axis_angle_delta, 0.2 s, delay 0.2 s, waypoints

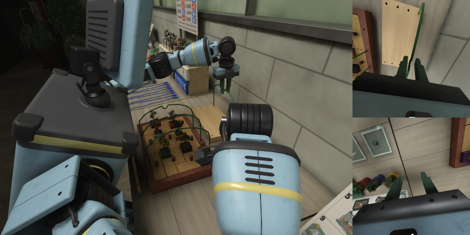R 413 -299 191, 0 0 -100, 2 100 0, 51. L 669 194 191, 2 -1 -100, 100 -6 2, 19. Base. Camera 224 -518 601, 21 80 -56, 95 -30 -8

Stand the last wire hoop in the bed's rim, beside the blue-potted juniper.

left position: 0.0 0.0 0.0; gripper: 0.0
base: 0.0 0.0 0.0
